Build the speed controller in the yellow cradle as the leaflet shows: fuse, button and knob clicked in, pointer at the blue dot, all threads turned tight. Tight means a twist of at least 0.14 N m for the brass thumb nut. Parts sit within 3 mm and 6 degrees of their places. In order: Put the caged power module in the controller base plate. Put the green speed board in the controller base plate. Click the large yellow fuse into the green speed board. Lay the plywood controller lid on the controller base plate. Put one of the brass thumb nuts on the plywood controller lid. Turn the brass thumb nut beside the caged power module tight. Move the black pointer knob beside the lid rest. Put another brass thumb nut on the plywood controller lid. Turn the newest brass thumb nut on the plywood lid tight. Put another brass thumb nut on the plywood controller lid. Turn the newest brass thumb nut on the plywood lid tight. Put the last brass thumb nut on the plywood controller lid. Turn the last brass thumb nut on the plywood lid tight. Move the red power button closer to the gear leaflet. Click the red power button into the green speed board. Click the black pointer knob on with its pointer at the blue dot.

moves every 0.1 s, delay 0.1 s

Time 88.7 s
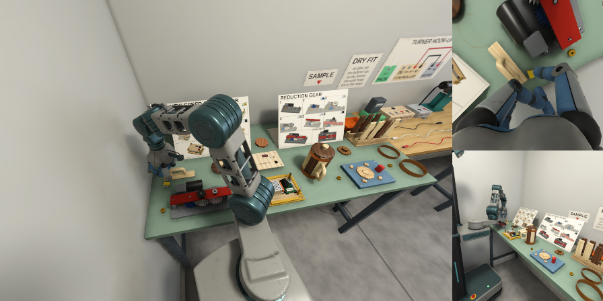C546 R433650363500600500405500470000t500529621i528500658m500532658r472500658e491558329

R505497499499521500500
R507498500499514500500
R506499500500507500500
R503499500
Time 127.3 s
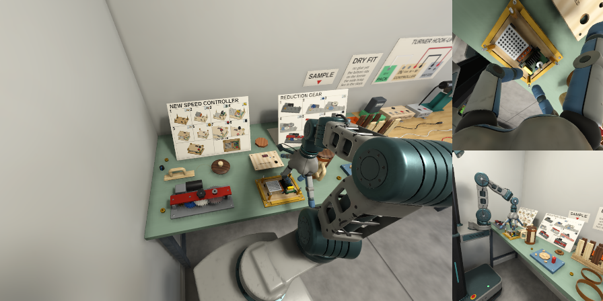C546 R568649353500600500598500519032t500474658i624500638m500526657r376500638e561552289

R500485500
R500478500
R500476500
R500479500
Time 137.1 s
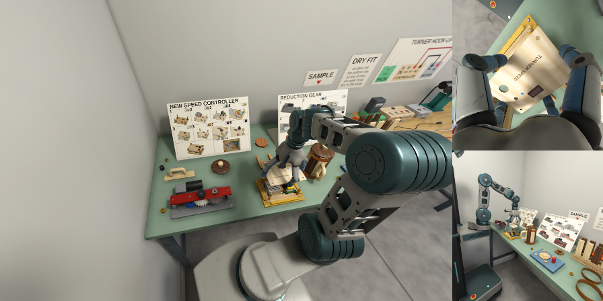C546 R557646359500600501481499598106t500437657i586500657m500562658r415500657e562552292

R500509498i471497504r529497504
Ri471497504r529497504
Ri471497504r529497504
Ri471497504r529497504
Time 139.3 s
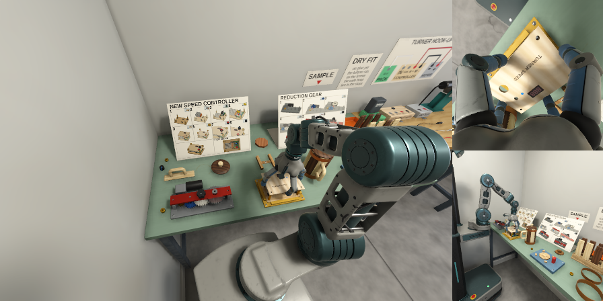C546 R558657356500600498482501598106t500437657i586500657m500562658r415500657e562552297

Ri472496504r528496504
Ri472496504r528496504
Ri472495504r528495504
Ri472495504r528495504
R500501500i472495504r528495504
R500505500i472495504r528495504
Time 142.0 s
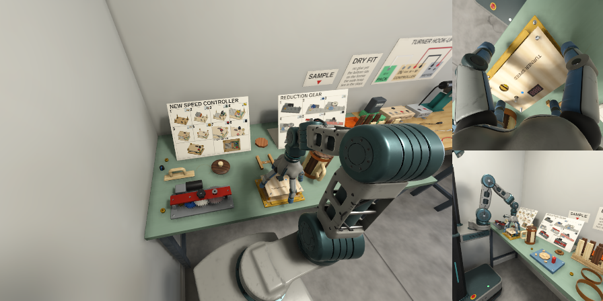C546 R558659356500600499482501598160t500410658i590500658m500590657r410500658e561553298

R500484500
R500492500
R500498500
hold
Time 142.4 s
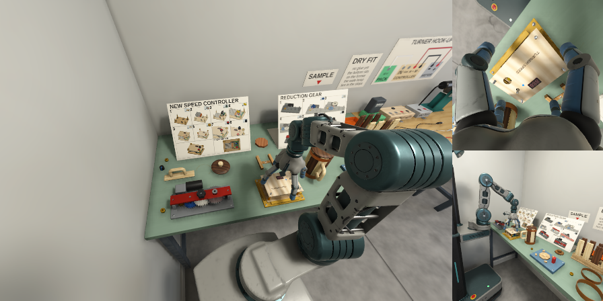C546 R558653356500600499482501598160t500410658i589500658m500590657r410500657e562552295

hold
R498495501t500512500i489500500m500488500r512500500
R495489504
R488485510t500511500i489500500m500488500r511500500
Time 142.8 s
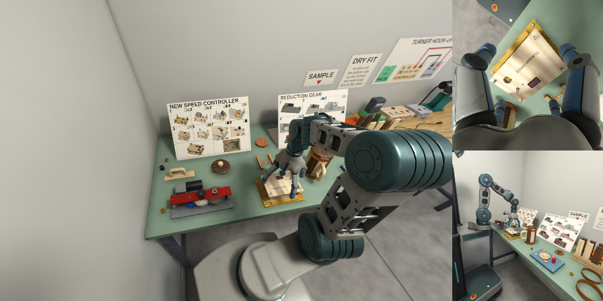C546 R557651357500600499482501598148t500417658i584500658m500584658r416500658e561552294

R480484515t500511500i490500500m500489500r511500500
R470482519500499500500t500511500i490500500m500488500r511500500
R463480521500498500500t500511500i490500500m500488500r511500500
R456481521500496500500t500511500i490500500m500489500r511500500
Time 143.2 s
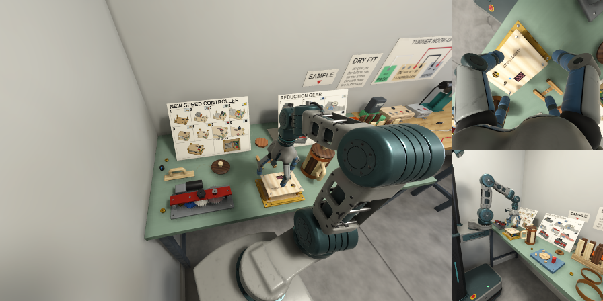C546 R548644363500600499481501598120t500431658i571500658m500570658r430500658e559552297

R452483519500494500500t500511500i490500500m500488500r511500500
R449486516500491500500t500511500i490500500m500488500r511500500
R447489513500490501500t500511500i490500500m500488500r511500500
R446493509500489501500t500512500i489500500m500488500r512500500
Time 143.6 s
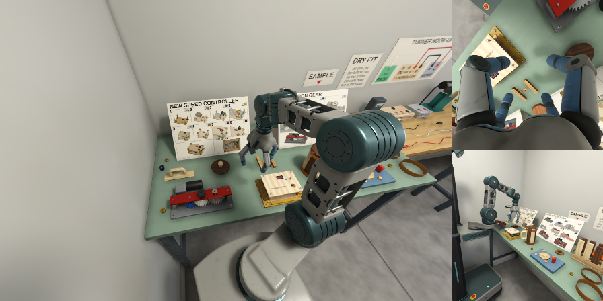C546 R527637371500600499471501596092t500445658i560500658m500556658r442500658e553552306

R446495505500487500500t500512500i488500500m500488500r512500500
R445498502501486500500t500513500i488500500m500488500r512500500
R444501499501485501500t500513499i487500499m500487499r513500499
R445503495500485501500t500513499i487500499m500487499r513500499e477505517
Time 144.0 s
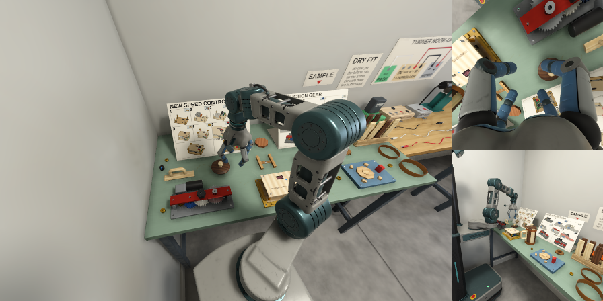C546 R504635373500600499453501588063t500460658i547500658m500542658r456500658e544553314

R446505493500485501500t500512500i487500500m500487500r513500500e475506516
R447507489500485501500t500505500i488500500m500489500r512500500e473506514
R446509486501485500500t500504500i489500500m500496500r505500500
R448510483501486500500t500502500i494500500m500496500r505500500
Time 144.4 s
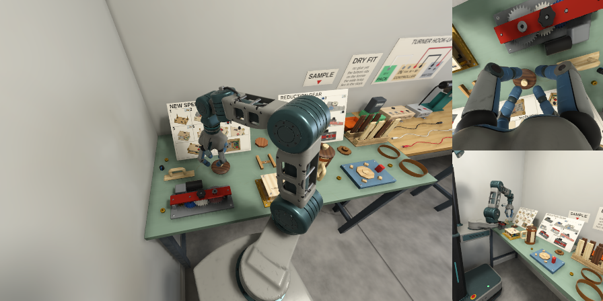C546 R481638369500600499435501576037t500472658i532500658m500528657r471500658e533555321

R449511481500486501500t500501500i499500500m500499500r502500500
R451512479500487501500t500506498i492500497m500490497r510500497
R452513475500488501500t500501500i499500500m500499500r501500500
R454513472501489501500t500505498i491500497m500493497r507500497
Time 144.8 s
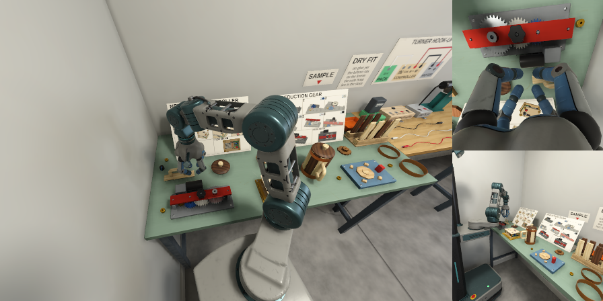C546 R459643360501600499421501562028t500476657i525500657m500523656r476500656e520557324

R456514469501491500500t500498501i501500501m500503501r497500501
R459515466500493500500r498500501
R461515464500494501500m500504502
R467513463500496501500
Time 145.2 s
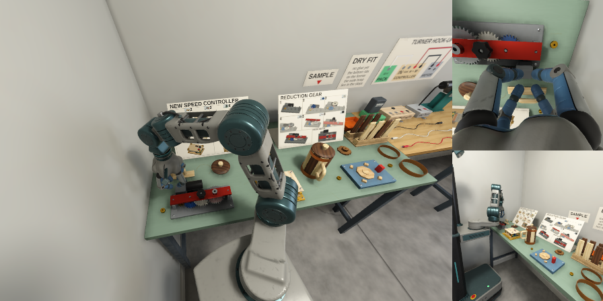C546 R441649347501600500414501551029t500475657i524500657m500524657r476500657e506559324

R472512464500498501500
R478510468e484507492
R484510475
R492510486
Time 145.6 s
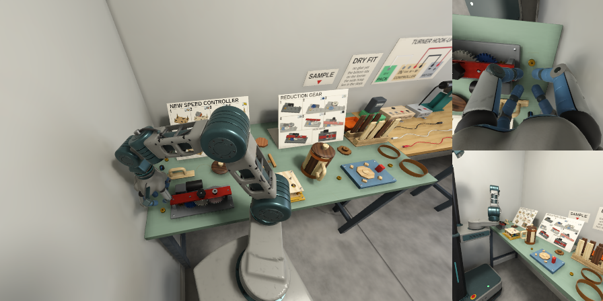C546 R430653332500600500413500549031t500475657i525500657m500525657r475500657e496561321

R498510495
R501507500
hold
R500500500
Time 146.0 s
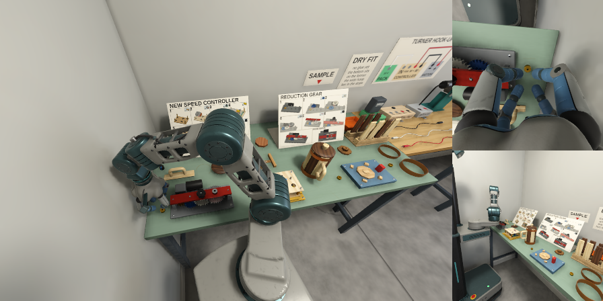C546 R428657330500600500413500549031t500475657i525500657m500525657r475500657e494562320

R500500500
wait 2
R499506500500498500500t500502499i497500499m500497499r503500499
R499512499500497500500t500505498i492500497m500492497r507500497
R498519499t500501499i498500499m500497499r502500499
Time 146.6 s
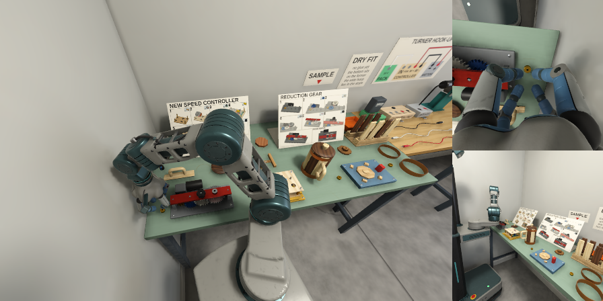C546 R428658330500600500412500547029t500476657i524500657m500524657r476500657e493563320

R499523499500498500500t500503499i495500498m500495498r505500498
R499523500t500505498i493500497m500492497r507500497
R500521500t500506498i492500497r508500497
R500516500500500500500t500497502i506500503m500506503r495500503
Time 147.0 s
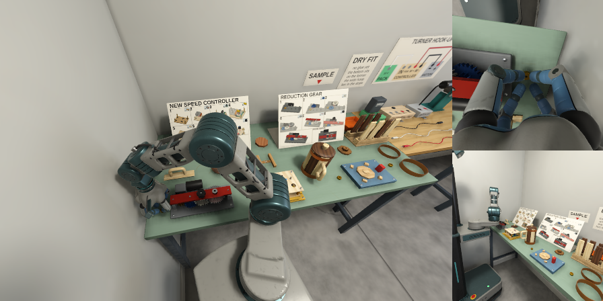C546 R428668330500600500411500545016t500481655i517500654m500516654r483500654e490565320

R500511500t500494503m500509504
R500506500
Rr496500502
Rr498500500
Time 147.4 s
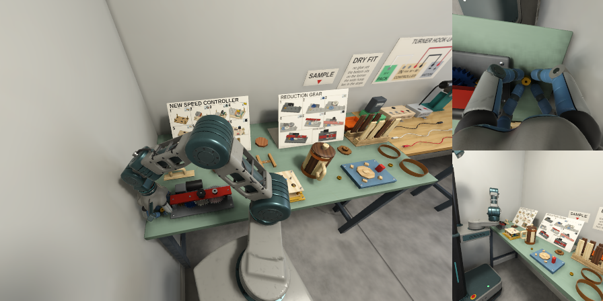C546 R428672330500600500411500545027t500477657i523500657m500522657r478500657e487567321

hold
Rt500505500i495500500m500495500r505500500
Rr505500500
Rt500505500i495500500m500495500
Rt500505500i495500500m500495500r505500500
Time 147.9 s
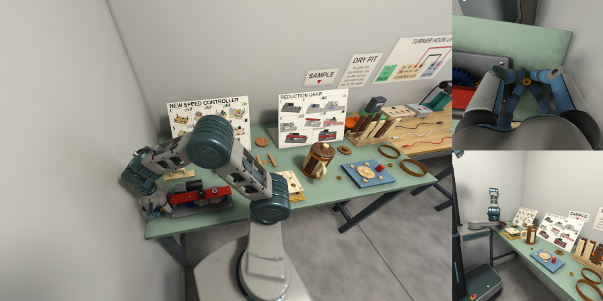C546 R428672330500600500411500545020t500480658i520500658m500519658r480500657e488567321

Rt500505500i495500500m500495500r505500500
Rt500500499i495500500m500499500r501500500
Rt500503498i496500497m500495497r504500497
Rt500506497i491500495m500490495r509500495
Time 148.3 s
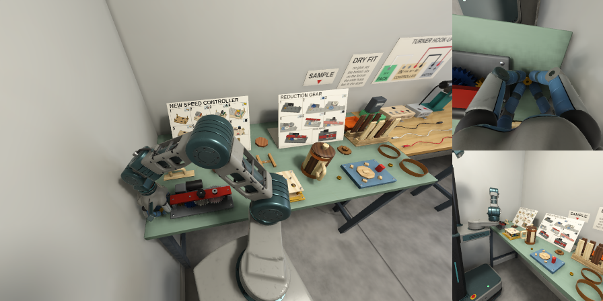C546 R428671330500600500411500545017t500482658i517500659m500518658r481500658e488567321

Rt500509496i488500493m500487493r513500493
hold
hold
R500493500
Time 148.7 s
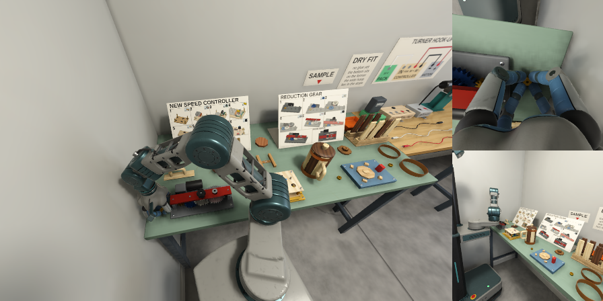C546 R428672330500600500411500545014t500483657i516500657m500517657r483500657e488567321

R500485500
R501476500
R503468501
R509460501500498500500
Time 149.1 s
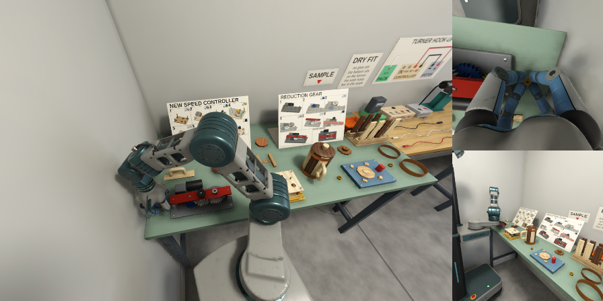C546 R428664330500600500411500545014t500483657i516500657m500517657r483500657e490565320

R516455502500495500500
R527455503500491499500
R535458503500486499500
R540465503500483499500
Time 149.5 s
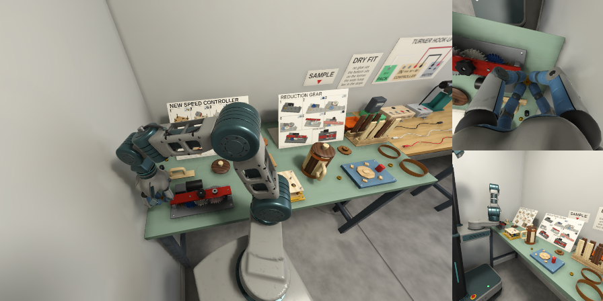C546 R436646331500600500407500536014t500483657i516500657m500517657r483500657e502558319

R542473504500481499500
R542480505500480499500
R542484504499480499500
R542487504499480499500
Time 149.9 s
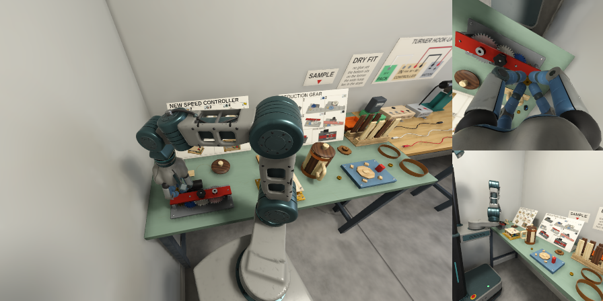C546 R454635333499600500400499509014t500483657i516500657m500517657r483500657e520553316

R541490504500480499500
R541492504500480499500
R541493504500481499500
R541495504500481499500e532497485
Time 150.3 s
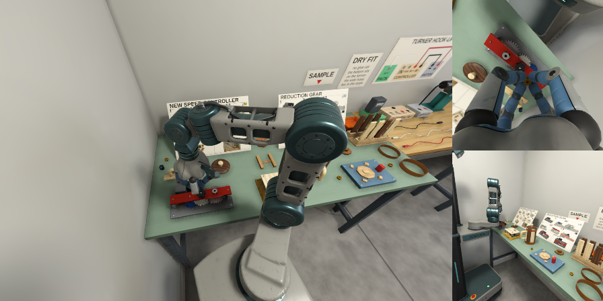C546 R471631334500600500402500480014t500483657i516500657m500517657r483500657e537552312

R540496504500480499500
R540497504500480500500
R539499505500481500500
R540500504500481499500
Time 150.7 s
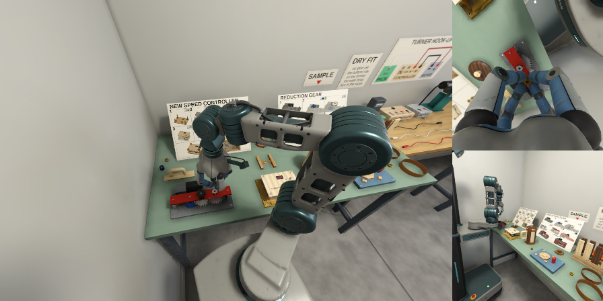C546 R488630336499600500412499453014t500483657i516500657m500517657r483500657e551552305

R541500504500480499500
R541501504500480499500
R541502504500481499500
R542503504500481499500
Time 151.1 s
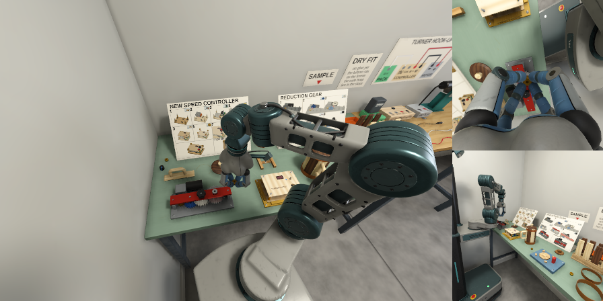C546 R506630338500600500429500430014t500483657i516500657m500517657r483500657e562553296

R542505504500480500500
R543506504500480500500
R544508505501481499500
R545510505501482499500
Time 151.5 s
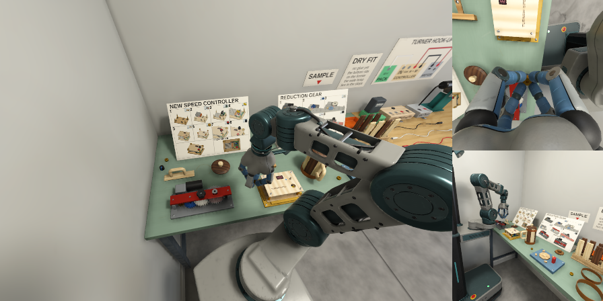C546 R524632340499600500452499412014t500483657i516500657m500517657r483500657e567555285

R543512505500483499500
R537514503500488499500
R527516503501493500500
R515516502
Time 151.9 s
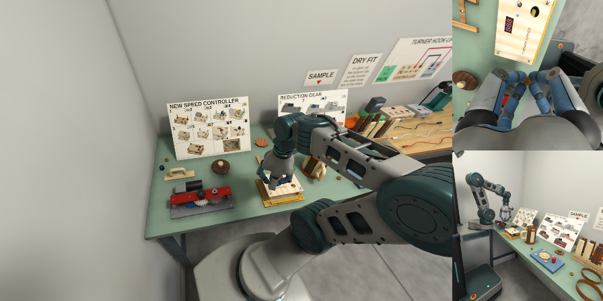C546 R541638341500600500471499404014t500483657i516500657m500517657r483500657e566555277

R505513501501499499500
R500507500
R500502500
R500500500
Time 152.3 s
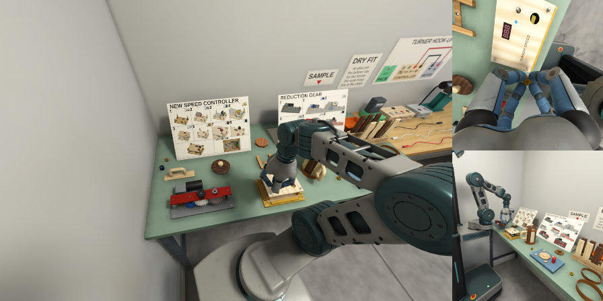C546 R544643342500600500473500404014t500483657i516500657m500517657r483500657e565554276

hold
hold
hold
R500506500e501495505
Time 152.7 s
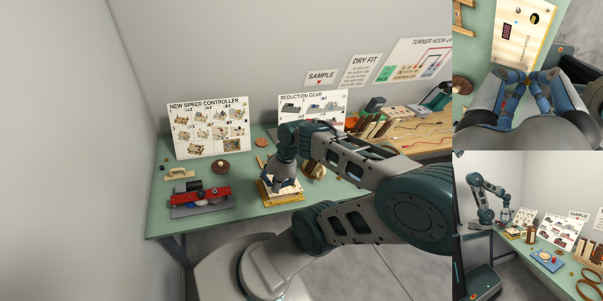C546 R544643342500600501473501404014t500483657i516500657m500517657r483500657e565554277

R500514501
R500520500
R499521500
R500518500
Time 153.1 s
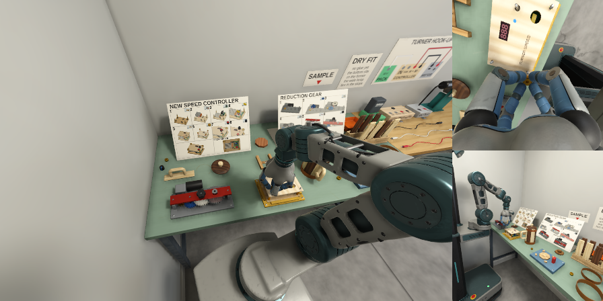C546 R543649342500600500473500404014t500483657i516500657m500517657r483500657e565553280

R500514500
R500509500
R500505500500500500500
R500503500
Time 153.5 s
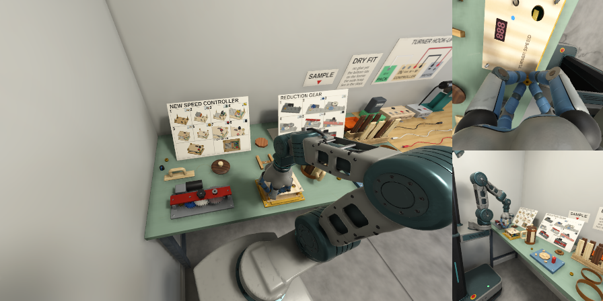C546 R543654342500600500473500404014t500483657i516500657m500517657r483500657e564552283

R500503500
hold
hold
hold
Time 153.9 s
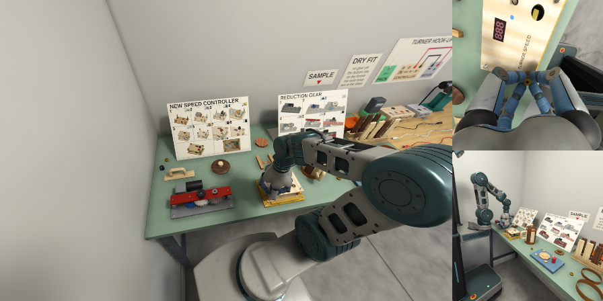C546 R543655342500600500473500404014t500483657i516500657m500517657r483500657e563552284

R500501500
R500503500
R500503500
R500502500500504500500
